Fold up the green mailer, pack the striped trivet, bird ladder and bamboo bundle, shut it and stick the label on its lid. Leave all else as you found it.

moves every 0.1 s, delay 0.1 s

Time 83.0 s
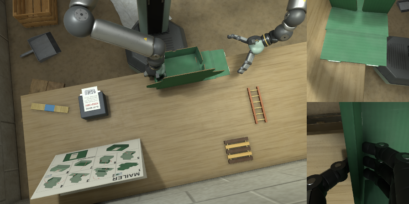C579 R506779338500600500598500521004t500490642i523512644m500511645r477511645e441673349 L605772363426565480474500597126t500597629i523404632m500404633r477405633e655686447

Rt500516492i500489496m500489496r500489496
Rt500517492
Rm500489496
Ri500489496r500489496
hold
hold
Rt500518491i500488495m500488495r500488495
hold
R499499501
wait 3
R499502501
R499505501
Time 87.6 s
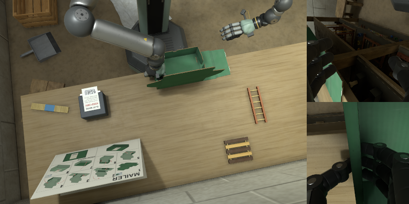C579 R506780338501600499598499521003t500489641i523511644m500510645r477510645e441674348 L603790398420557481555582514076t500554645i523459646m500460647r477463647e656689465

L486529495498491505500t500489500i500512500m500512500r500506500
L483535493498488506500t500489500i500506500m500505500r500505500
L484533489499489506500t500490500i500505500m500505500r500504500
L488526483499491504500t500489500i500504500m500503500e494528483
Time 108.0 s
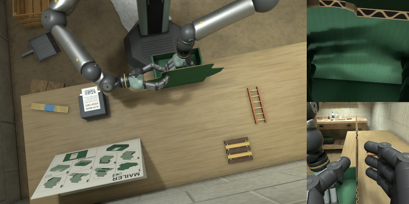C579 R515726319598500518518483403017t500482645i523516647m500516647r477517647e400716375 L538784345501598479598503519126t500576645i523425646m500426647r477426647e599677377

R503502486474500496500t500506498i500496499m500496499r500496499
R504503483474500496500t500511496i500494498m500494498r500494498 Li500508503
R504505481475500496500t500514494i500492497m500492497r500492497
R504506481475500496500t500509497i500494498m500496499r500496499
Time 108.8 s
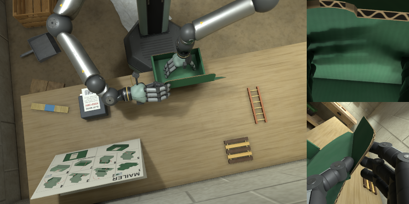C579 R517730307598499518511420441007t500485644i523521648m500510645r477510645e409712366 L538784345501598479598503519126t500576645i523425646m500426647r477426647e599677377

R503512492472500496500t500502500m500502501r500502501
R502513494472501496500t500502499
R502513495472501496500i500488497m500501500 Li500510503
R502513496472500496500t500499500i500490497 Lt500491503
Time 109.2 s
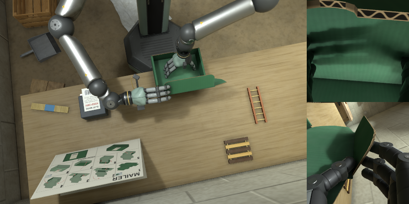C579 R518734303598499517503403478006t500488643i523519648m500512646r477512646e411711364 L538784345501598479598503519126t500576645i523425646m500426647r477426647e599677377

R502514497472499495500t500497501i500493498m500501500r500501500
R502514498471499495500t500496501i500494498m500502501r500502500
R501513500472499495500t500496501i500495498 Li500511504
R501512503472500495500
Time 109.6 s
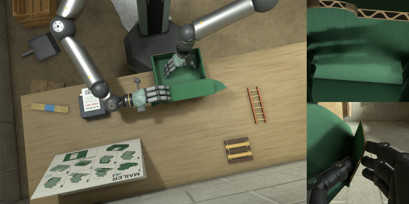C579 R518739302598499518496402518010t500485644i523517647m500513646r477513646e413710363 L538784345501598479598503519126t500577644i523425646m500426647r477426647e599677377

R501512505475500495500i500495498
R501509505479499496500t500503499i500496499m500498499r500499500 Li500512505
R501505504t500504499r500498500 Lt500490504
R501498504503499501500m500497499
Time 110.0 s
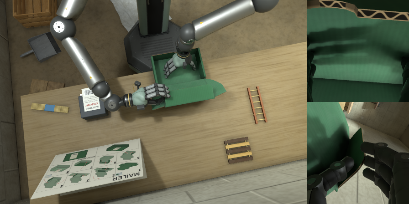C579 R517742304598499518491411546010t500487644i523512645m500515646r477513646e412711363 L538784345501598479598503519126t500576644i523425646m500426647r477426647e599677377

R501492504515499502500i500499500m500496499r500498500e497496501
R500487505523500503500m500497499r500499500
R499486506527500504500t500499500 Li500513505
R498486507527500504500t500498501i500500501m500497500r500501501 Lt500489504
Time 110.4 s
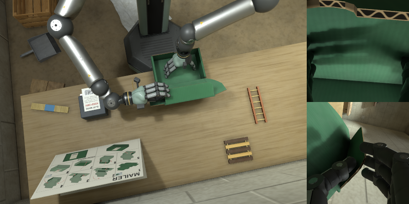C579 R517737305598499518496402518009t500488643i523511645m500515646r477512646e409709364 L538784345501598479598503519126t500576645i523425646m500426647r477426647e599677377

R498489508527500505500i500501501m500498500
R498492508527500505500t500496502i500503501m500499500r500503501
R498493508526500504500i500503501r500502500 Li500514504
R498497506517500502500t500497501i500504501
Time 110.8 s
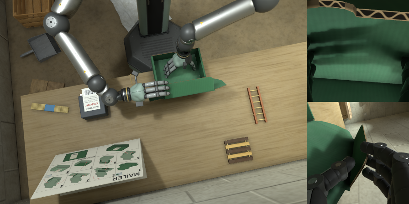C579 R516733309598500517503402479014t500485645i523513646m500517648r477514647e405710367 L538784345501598479598503519126t500576645i523425647m500426647r477426647e599677377

R499499502
Rm500495498
R501500500500500500500i500503500m500494497 L501500500500500500500i500515504
Rm500493497
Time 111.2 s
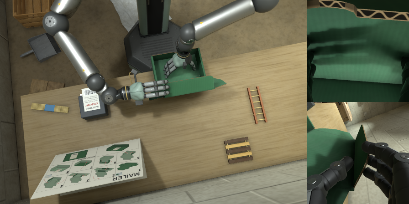C579 R516732309598499517504404474017t500484645i523515646m500519648r477514647e405710368 L538783345500598479598504519126t500572646i523431648m500426647r477426647e599677377

Rm500492497
Rm500491497 Lt500494502i500508503
Lt500495502i500506502
Rm500490497 Lt500496501i500505502
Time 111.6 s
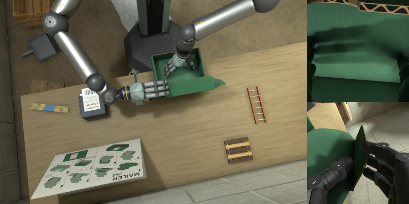C579 R516732309598499517504404474017t500484645i523515646m500518647r477514647e405710368 L538783345500598479598504519126t500571647i523431648m500426647r477426647e599677377

R499499503506499501500m500490497 L501506502t500498501i500504502
R498497505513499503500i500501501m500489496 L501511502t500499500i500503501
R497496506516499504500 L502512503t500499500i500502501
R498497505515499503500i500500501m500491497 Lt500500501i500500501
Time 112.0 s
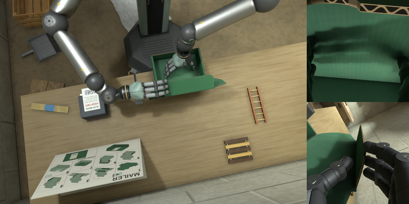C579 R515731311598500519508409459011t500484645i523516647m500513646r477514647e404710368 L538783345500598479598504519126t500572646i523432649m500426647r477426647e600677377

R499499502511500502500 Lt500501500i500499500
R501499501i500499500m500496499 Li500498500
Rm500498499 Lt500502499i500497499
Ri500499499 Lt500502499i500497499
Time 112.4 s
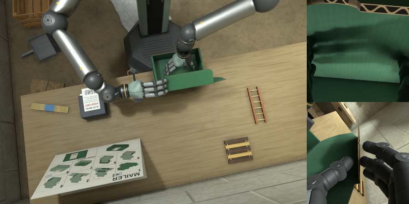C579 R514731311598500519509413451009t500484645i523516647m500510645r477514647e403711369 L538783345500598479598504518126t500572647i523431649m500426647r477426647e600677377

Rm500500499 Lt500503498i500496498
R493499500t500496500i500503500m500504500r500504500 Lt500503498i500496498
R483499499t500493500i500507500m500509501r500507500 Lt500504498i500496498
R470499497499500500500t500490500i500510500m500514501r500510500 L503511503
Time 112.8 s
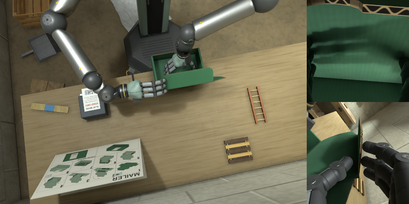C579 R511731311598500518509413451015t500481645i523518647m500514645r477517647e402710370 L537784345501598479598503518126t500575645i523426646m500426647r477426647e599677377

R460498497t500489500i500511500m500515501r500511500 Lt500503499i500498499
R455495495t500488500i500511500m500514501r500512500 Li500499500
R455492493t500490500i500509500r500510500 Lt500501500
R460493489506502500500m500506500r500506500 Li500501501
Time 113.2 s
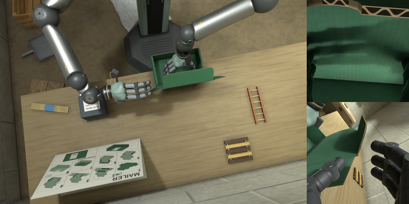C579 R492729308598500518509413451044t500469645i523530647m500530647r477530647e395705374 L537784345501598479598503518126t500578644i523423645m500426647r477426647e599678377

R468497487514506499500 Lt500499501i500503502
R481506489521510498500 Lt500498501
R494514493524513497500 Li500504502
R501519496525514497500e494528523 Lt500498501i500505502
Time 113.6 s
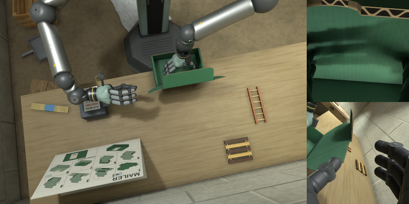C579 R482731303600495504500430429050t500466645i523533647m500533646r477533647e392711380 L538784345501598479598503518126t500578644i523423645m500426647r477426647e599678377

R502520496526515497500e493524523 Lt500497501
R501519496525515497500e494522523 Lt500497502i500506503
R501520496525515497500 Lt500496502
R502520496525514497500 Li500507503
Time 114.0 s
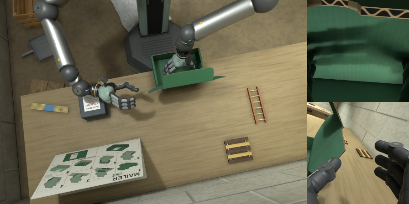C579 R482740300598494480480462410050t500465645i523533647m500533646r477533647e389721391 L538784345501598479598503518126t500578644i523423646m500426647r477426647e599678377

R503520496525514497500 Lt500496502i500508503
R503519495525515497500 Lt500495502
R503519496525515497500 Li500509503
R502519496525515498500
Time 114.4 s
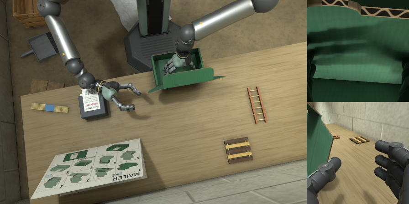C579 R483749297591502459459499409050t500465645i523533647m500533646r477533647e388727398 L538784345501598479598503518126t500578644i523423646m500426647r477426647e599678377

R502519495526515498500 Lt500494502i500510503
R502516496522513498500 Li500511504
R502512497517510498500 Lt500493503
R502507498510506499500 Li500512504
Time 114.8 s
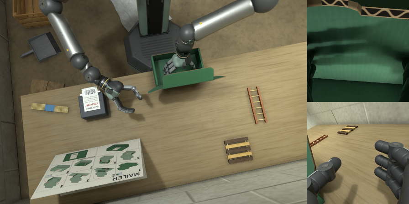C579 R483756295582515445443529423050t500465645i523533647m500533646r477533647e388730401 L538784345501598479598503518126t500578644i523423645m500426647r477426647e599678377

R501503500504502500500 Lt500492503i500513505
hold
R501499501 Lt500491503i500514505
Li500515505
hold
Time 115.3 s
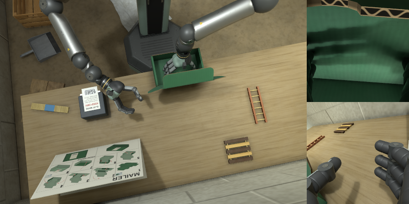C579 R483757295581517445442532425050t500465645i523533647m500533646r477533647e388730401 L538784345501598479598503518126t500578644i523423645m500426647r477426647e599678377

R503499501 Lt500490504i500516506
R509499502 L502509502i500517506
R516499505501500500500e504503496 L502510502t500489505
R522499509501500499500e504504497 Li500518506
R521497513e503504500 Lt500488505i500518506
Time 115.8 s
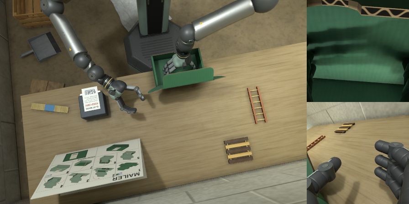C579 R488757296582517445442533425050t500465645i523533647m500533646r477533647e390731401 L537784345501598479598503518126t500578644i523423645m500426647r477426647e599678377

R512494519e497500507 Lt500488505i500519506
R503492522 Lt500487505
R502492525501499500500t500498500 Li500520506
R504491525501497500500t500496500 Lt500486505i500520506
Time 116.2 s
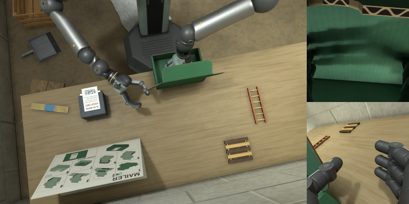C579 R491754305582517445443534426046t500470645i523533647m500533646r477533647e386729405 L537784345500598479598503518126t500578644i523424646m500426647r477426647e599678377

R510491522500493500500t500494500 Li500520506
R516492519499488500500t500492501 Lt500485505i500521506
R521493514500483500500t500489502 Li500520506
R524494510500479500500t500486502 Lt500485505
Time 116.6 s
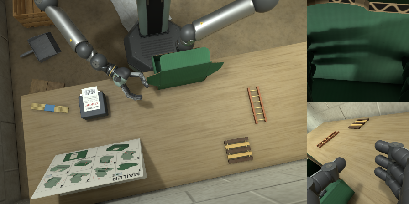C579 R493752312588517456453533419043t500473643i523533647m500533646r477533647e385726403 L538784345500598479598504520126t500577644i523428647m500426647r477426647e600678377

R522496506500478500500t500488501 Li500516505
R519498504500477500500t500491501
R518498503500478501500 Lt500486505
R519497502499478501500t500495501 Li500516505
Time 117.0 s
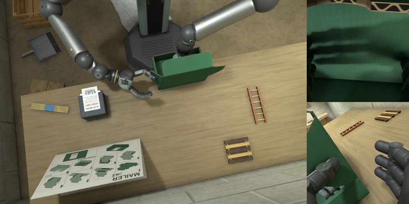C579 R502751315598517487482533407053t500462645i523533647m500533646r477533647e393726389 L538784345500598479598504520126t500576645i523427647m500426647r477426647e600678377

R521497501497479500500t500496500
R524497501493482500500t500496500
R525497500489486499500t500495501 Li500515505
R526497498485489499500 Li500514504
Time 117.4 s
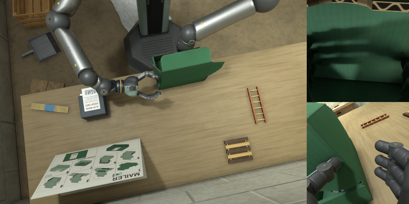C579 R509749315598517513509526404051t500465644i523533647m500533646r477533647e405721374 L538783344500598479598504520126t500576645i523429648m500426647r477426647e601678377

R526497497481492498500 L501512504500501498500t500486505i500511504
R524498497479496497500 Li500508503
R522498497478498497500 Li500506502
R515496496478498497500t500499501e503494494 Li500506502
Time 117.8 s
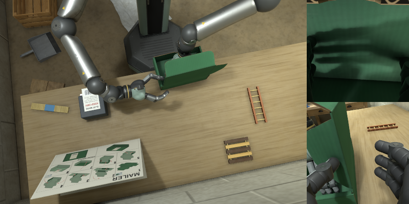C579 R517748314596517520521498402055t500461645i523533647m500533646r477533647e411719367 L538783345500598479598505520126t500574646i523432649m500426647r477426647e600677377

R511495496478497496500t500501501 Lt500489504i500505501
R510496497478497496500t500502501 Lt500490503i500504501
R510497498478497496500t500503500 Lt500491503i500503501
R508497498479497496500t500504500 Li500502501
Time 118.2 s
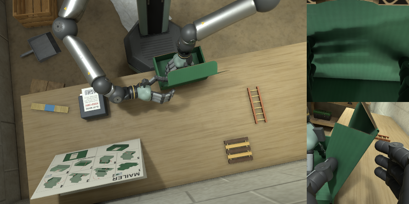C579 R522746313596517520525465410055t500461646i523533647m500533646r477533647e412716365 L538783345500598479598504520126t500573646i523431648m500426647r477426647e600677377

R506498498483498497500t500504499 L499513504t500492503i500501501
R504498498489499498500t500504499 Li500501500
R500500499499501500500t500503499i500499500m500499500r500499500 Lt500493502i500499500
R497501501508502501500t500506499i500497500m500498500r500497500 Lt500493502
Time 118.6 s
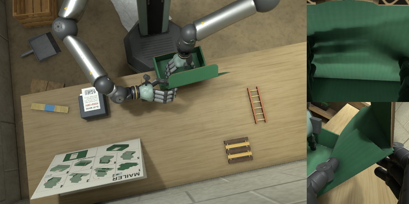C579 R523745312596518520526447419053t500462645i523533647m500533646r477533647e412715365 L538783345500598479598504520126t500573646i523430648m500426647r477426647e600677377

R495502502515503502500t500508498i500495499m500496499r500496499 Lt500494502i500499500
R493503502519504503500t500507499m500497500 Li500498499
R493504503520504504500r500498500
R493504503520504504500t500503500i500498500m500499500 Lt500495502i500498499
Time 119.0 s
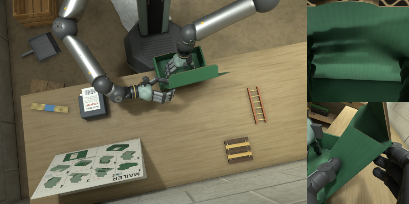C579 R521746313597517519524469408046t500467644i523530646m500530646r477529646e411717367 L538783345501598479598504519126t500574646i523428647m500426647r477426647e599677377

R492504503520504504500m500499500 Li500498500
R490504503520504504500t500497500i500504500m500503500r500504500 Lt500495502i500498500
R487504504520504504500
R485503504519503503500t500496500i500504500 Lt500495502
